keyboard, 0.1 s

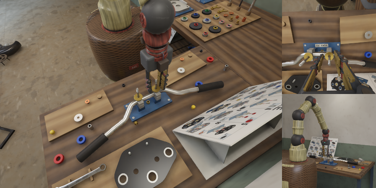R 26 467 363, -1 100 0, 88 0 48, 40. Camera 1422, -6 82 57, 100 7 0

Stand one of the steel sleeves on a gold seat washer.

> r5
